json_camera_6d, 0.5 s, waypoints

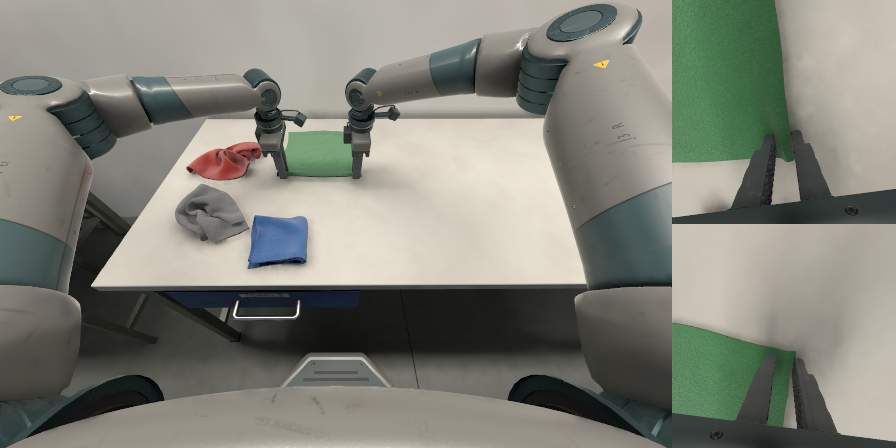R 66 -171 734, 0 53 85, 0 85 -53, 21. L -171 -171 735, 0 53 85, 0 85 -53, 21. Base. Head 0 52. Camera 1290, 0 -61 -79
{"right": {"position": [0.066, -0.171, 0.734], "rotation": [1.000, -0.001, -0.001, 0.000, 0.849, -0.528], "gripper": 0.021}, "left": {"position": [-0.171, -0.171, 0.735], "rotation": [1.000, -0.004, 0.000, 0.003, 0.850, -0.526], "gripper": 0.021}, "base": [0.000, 0.000, 0.000], "head": [0.000, 0.907]}

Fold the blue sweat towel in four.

{"right": {"position": [0.066, -0.175, 0.743], "rotation": [1.000, -0.001, -0.002, 0.000, 0.848, -0.530], "gripper": 0.011}, "left": {"position": [-0.172, -0.176, 0.744], "rotation": [1.000, -0.004, 0.000, 0.003, 0.850, -0.527], "gripper": 0.011}, "base": [0.000, 0.000, 0.000], "head": [-0.001, 0.907]}
